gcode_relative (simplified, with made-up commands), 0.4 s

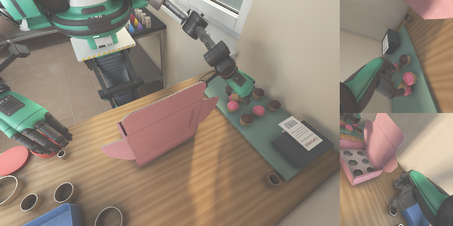R 508 -222 1050, 11 6 -99, 84 53 13, 40, tips 15 19 124, 21 74 126, 4 74 125, -13 75 122, -28 77 109. L 577 371 936, -13 41 -90, -95 -30 0, 37, tips 15 -11 124, 16 -83 126, 6 -43 74, -10 -41 66, -21 -39 60. Base. Camera 807 -61 1397, -52 28 -81, 48 88 0

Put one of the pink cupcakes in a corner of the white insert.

T2 G91 G1 X0.5 Y1.7 Z-35.9 A0.0 B0.0 C0.0 S36.6
